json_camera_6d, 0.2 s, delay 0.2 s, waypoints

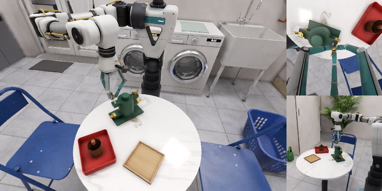R -140 2 649, -4 76 65, -90 25 -35, 11, tips 0 -12 199, 9 6 198, -11 7 199. Camera 594, 4 -76 -65
{"arm": {"position": [-0.140, 0.002, 0.649], "rotation": [0.424, 0.601, -0.677, -0.905, 0.248, -0.346], "gripper": 0.011, "thumb": [0.000, -0.012, 0.199], "index": [0.009, 0.006, 0.198], "middle": [-0.011, 0.007, 0.199]}}

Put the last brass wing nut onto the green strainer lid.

{"arm": {"position": [-0.142, 0.004, 0.658], "rotation": [0.439, 0.603, -0.666, -0.898, 0.261, -0.355], "gripper": 0.000, "thumb": [0.000, 0.001, 0.195], "index": [-0.002, -0.002, 0.194], "middle": [0.003, -0.005, 0.193]}}
